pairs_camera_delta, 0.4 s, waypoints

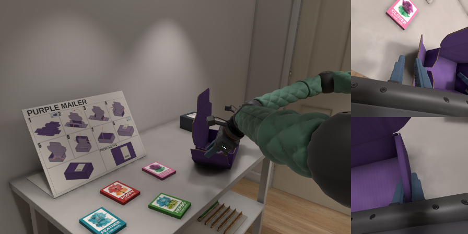R 223 109 1311, -58 69 44, 35 -27 90, 9. L 119 121 959, -48 57 67, 32 -60 73, 20. Base. Camera 1347, 4 -95 -31

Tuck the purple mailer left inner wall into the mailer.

R: position x=-1 y=+2 z=+2 rotation rx=-0.1 ry=+0.0 rz=+0.1 grip=-3 | L: position x=-24 y=+34 z=+13 rotation rx=+3.3 ry=+0.2 rz=-0.1 | base forward=+0 left=+0 turn_left=+0.0
